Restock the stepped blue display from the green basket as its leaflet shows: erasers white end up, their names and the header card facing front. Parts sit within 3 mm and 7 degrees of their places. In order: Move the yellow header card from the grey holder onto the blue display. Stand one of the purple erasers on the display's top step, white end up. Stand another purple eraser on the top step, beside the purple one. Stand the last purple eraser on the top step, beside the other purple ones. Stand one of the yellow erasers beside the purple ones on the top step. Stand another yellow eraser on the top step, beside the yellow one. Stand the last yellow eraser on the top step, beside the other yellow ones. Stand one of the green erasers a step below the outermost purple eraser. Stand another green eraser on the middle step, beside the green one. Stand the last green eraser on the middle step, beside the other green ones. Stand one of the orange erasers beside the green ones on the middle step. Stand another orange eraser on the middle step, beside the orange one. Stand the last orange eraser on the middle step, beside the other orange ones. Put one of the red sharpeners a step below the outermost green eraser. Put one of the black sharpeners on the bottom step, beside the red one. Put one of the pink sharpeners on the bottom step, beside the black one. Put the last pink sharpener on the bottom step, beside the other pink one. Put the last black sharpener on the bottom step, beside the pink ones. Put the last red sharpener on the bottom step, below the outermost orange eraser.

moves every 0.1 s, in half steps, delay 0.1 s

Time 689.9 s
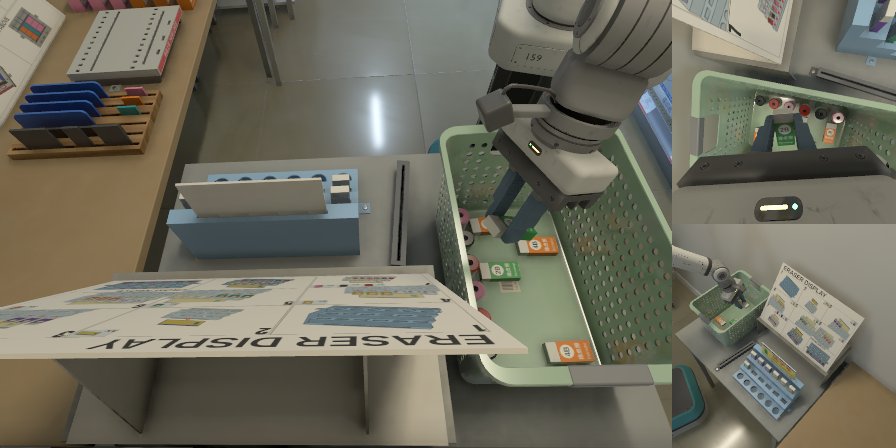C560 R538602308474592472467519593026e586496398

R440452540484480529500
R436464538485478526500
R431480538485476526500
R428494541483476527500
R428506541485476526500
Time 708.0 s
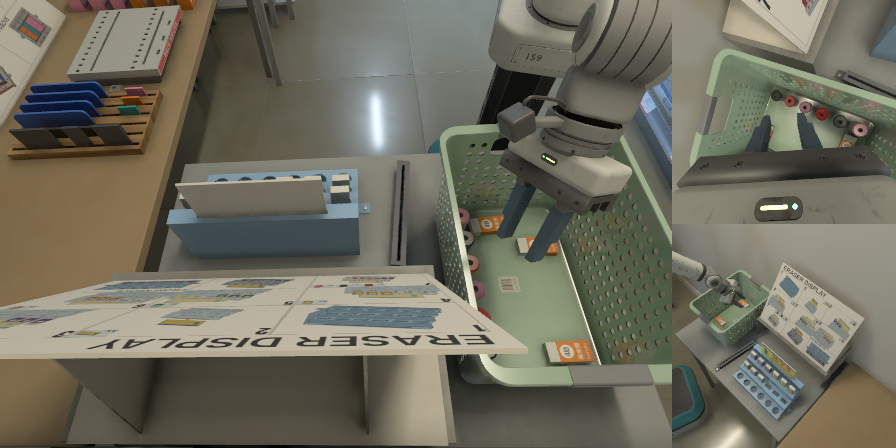C560 R549613300482590460460530587036e586502388

R546574458516518471500
R547576460515516469500
R547574463512516469500
R544572462511514467500
R543568463509512466500
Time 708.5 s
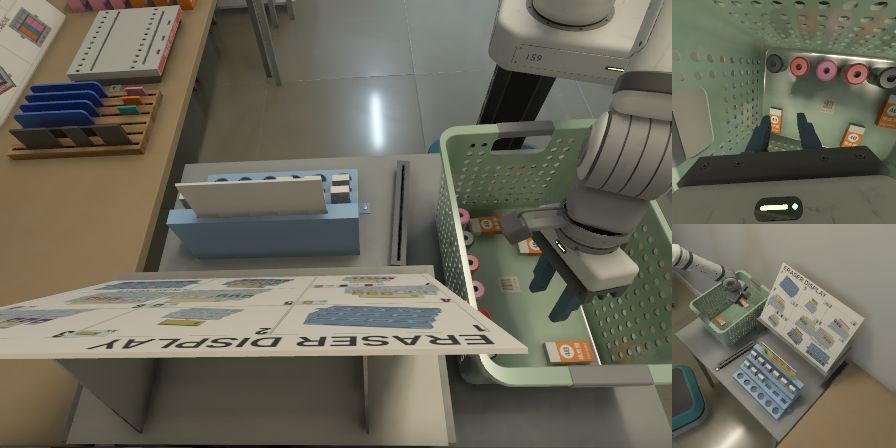C560 R561632290501596474481526595036e583516373

R537560470506510471500
R531546477504508475500
R523530483501506482500
R512520489502504489500
R506510495
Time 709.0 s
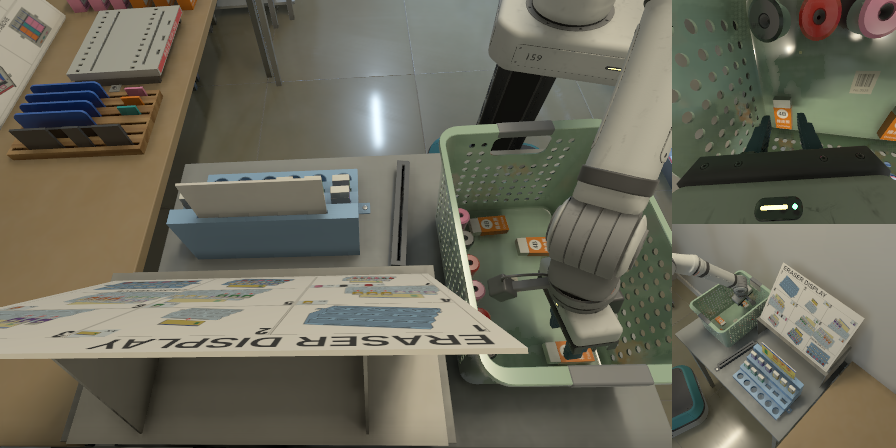C560 R570646282523595479496523597036e580531362

R502502499499500498500
hold
hold
R500506497
R501514494
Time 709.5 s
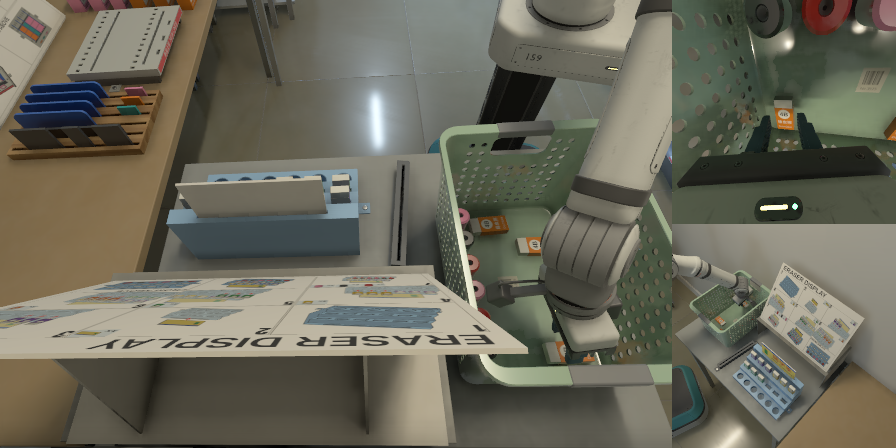C560 R571648282525594479497523597036e579532361

R500520493
R499520496
R500520497
R500516497
R502512499
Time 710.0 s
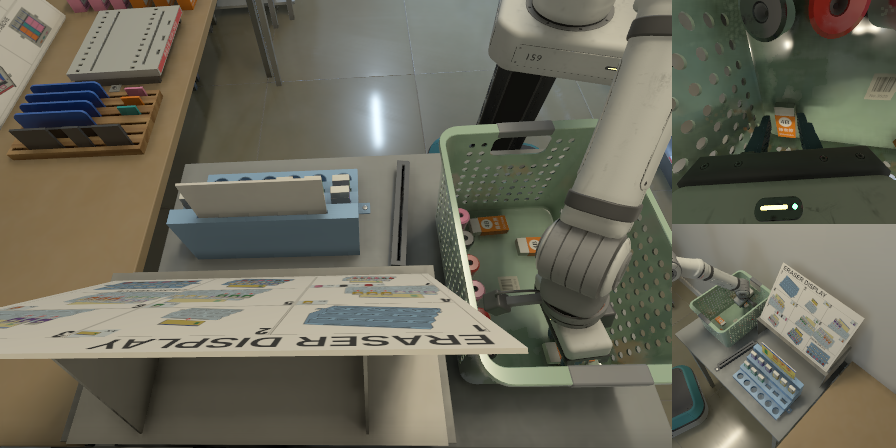C560 R571653280525594479497523597036e579537359

R500508500
hold
hold
R500500500500500500464
hold
